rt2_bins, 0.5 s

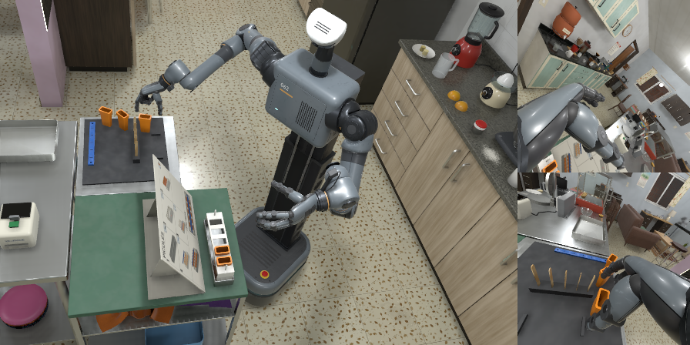R 338 -555 1029, 21 16 -96, 54 -84 -2, 53, tips 17 -1 124, 28 93 125, 6 44 75, -13 40 67. L 555 217 1363, 34 -93 -16, -92 -36 14, 96, tips 17 13 122, 29 -106 123, 6 -107 125, -18 -107 121. Base. Camera 1258 572 2351, -58 -33 -75, -65 74 17

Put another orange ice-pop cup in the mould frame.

0 125 109 115 128 128 126 112 128 128 128 128 128 128 128 128 128 128 128 128 128 128 128 128 128 128 0 128 128 128 128 128 128 128 128 128 128 128 128 128 128 128
